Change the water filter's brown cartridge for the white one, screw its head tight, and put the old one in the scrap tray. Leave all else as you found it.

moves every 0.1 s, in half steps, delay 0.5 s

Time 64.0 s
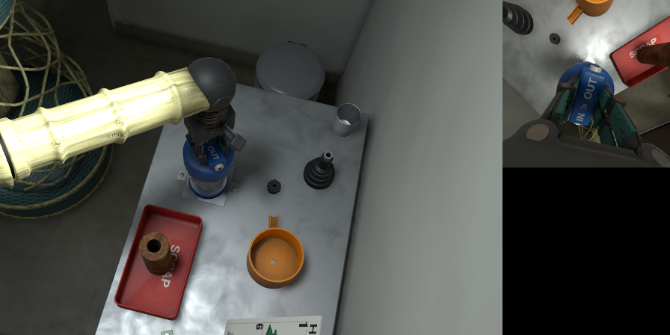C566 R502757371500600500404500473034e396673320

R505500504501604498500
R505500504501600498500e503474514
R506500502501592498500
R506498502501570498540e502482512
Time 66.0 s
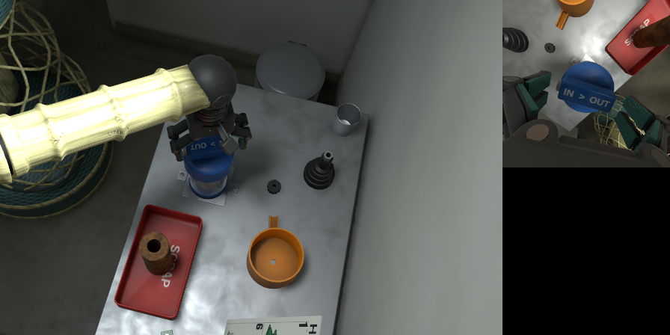C566 R503755371500600500409500459112e395675319

R500504500500414500460e502520494
R500504500500444500460
R499506502500494500460
R499502502500546500460
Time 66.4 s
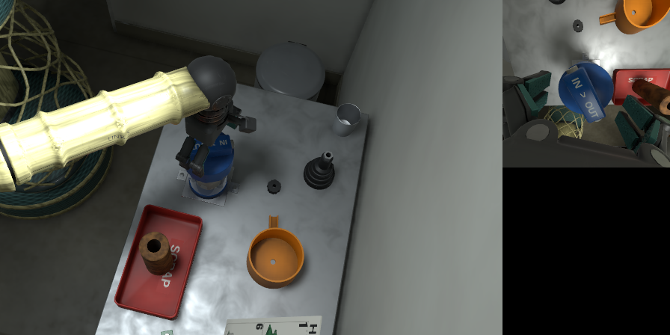C566 R503756371500600500465500406112e395679317

R499500502500580500460e502488505
R500500500500598500461
R500500500500604500500e501482507
R501500503500606500500
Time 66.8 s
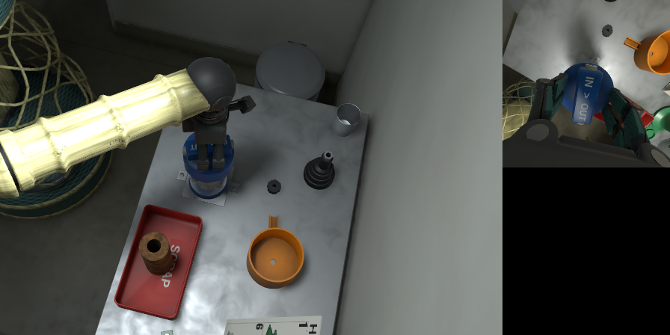C566 R503757371500600500505500400057e395682317

R501500503500604500500e501482507
R501500503500604500500
R501500503500606500500e500480509
R501500503500604500500
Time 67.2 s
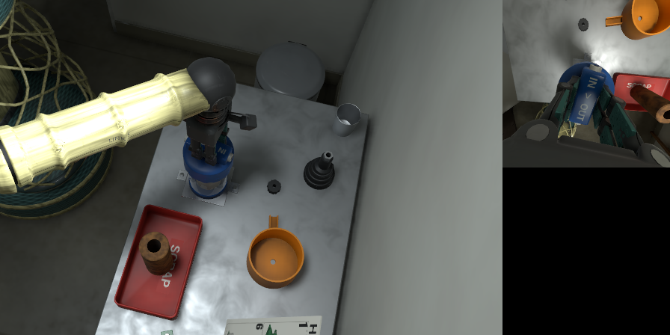C566 R502757371500600500441500420034e395678318

R503500503501604498500e502476512
R503500503501604498500
R503500503501604498500e502476512
R503500503501604498500
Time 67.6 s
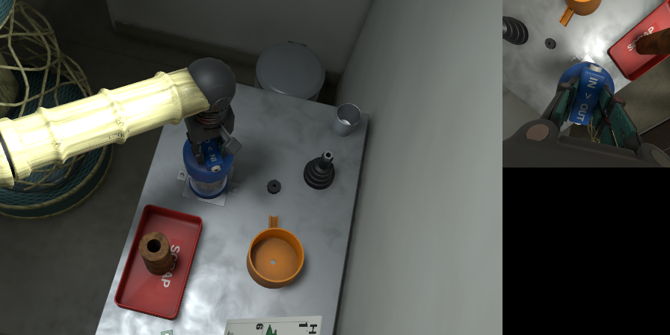C566 R502757371500600500401500487034e396674320

R504500502501602498500e503476514
R504500502501596498500
R506500502501582498500e503480512
R506500502501548498500
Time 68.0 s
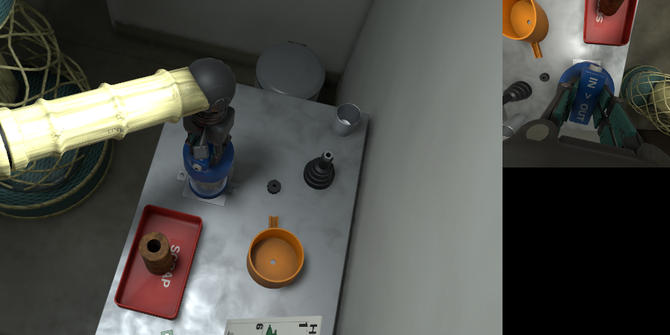C566 R502757371500600500421500562034e396668322

R506500502501516498500
hold
hold
R506496502501488498540
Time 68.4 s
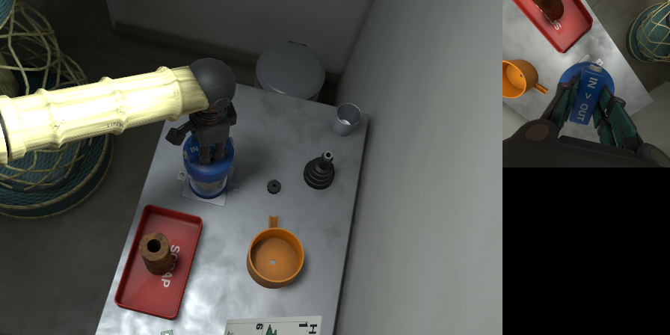C566 R502758371499600500481500598034e396663325

R506494502501474498540
R504492502501442498540e498516490
R500496500500410500540e496528483
R498498499498398499539
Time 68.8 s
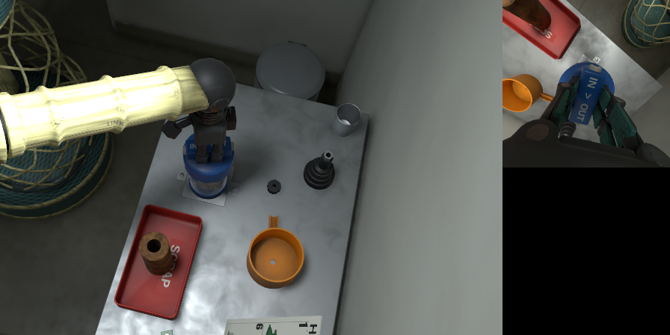C566 R502758371499600500488500599034e396662326

R500498500498396499500e497526486
R501496503500396500500
R500496500500396500500e497528486
R500498500500398500500
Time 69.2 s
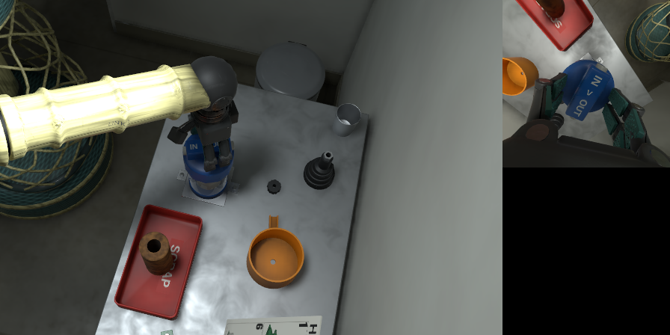C566 R503756372500600500448500586088e396665324

R500500500500398500500e500526489
R501500503500396500500
R499502502500396500500e500526489
R499502502498398499500
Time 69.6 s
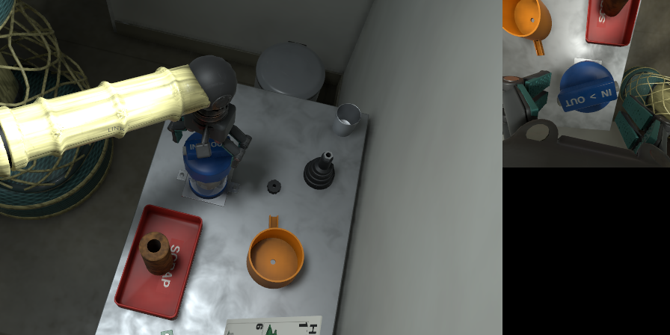C566 R503756371500600500403500523112e395671321

R498504499498396499500e501524492
R500502500500396500500
R499504502499396502500e501526492
R501504503500408500460
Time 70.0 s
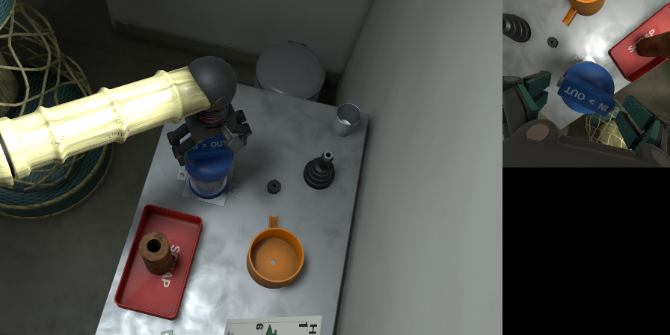C566 R503756371500600500416500446112e395676319

R499506502500434500460
R500504500500476500460
R500502500500530500460e500500500
R500500500500572500460
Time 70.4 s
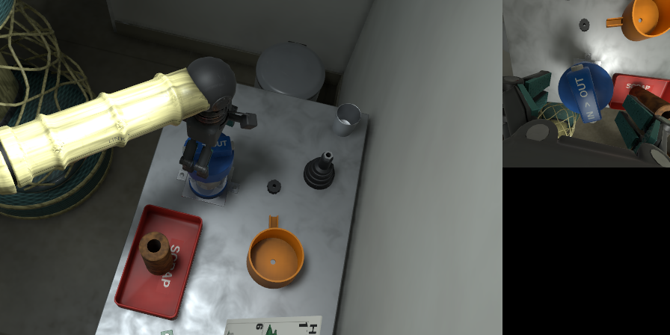C566 R503757371500600500479500402112e395681317

R499500502500594500460e501482507
R499500502500604500465
R499500502500606500500e501482507
R501500503500606500500
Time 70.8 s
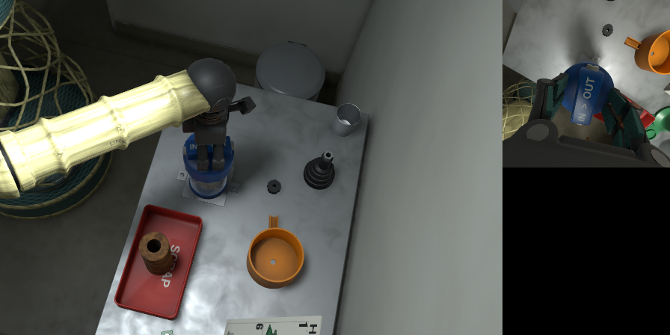C566 R503758371500600500498500400056e396682316

R501500503500604500500e501482507
R501500503500604500500
R501500503500604500500e500478509
R503500503500604500500
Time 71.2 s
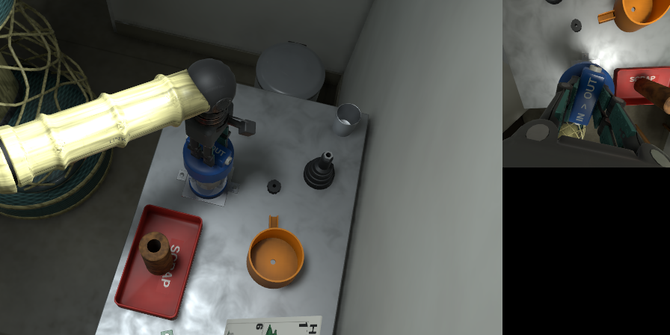C566 R503758371500600500430500429034e395678318

R503500503500604500500e502478512
R503500503500604500500
R503500503500604500500e503476512
R505500504501604498500
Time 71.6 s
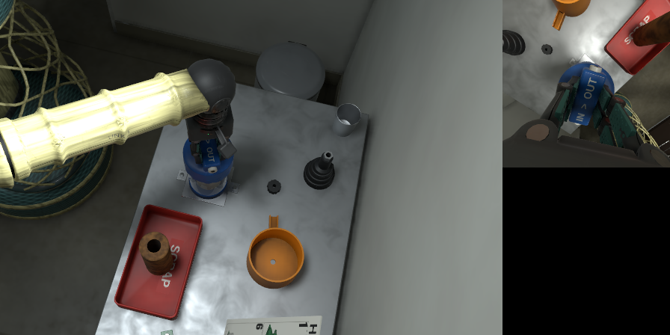C566 R502758371500600500400500500034e396674320

R506500502501598498500e503474514
R506500502501588498540
R506498502501552498540
R504494502500506500540e500500500
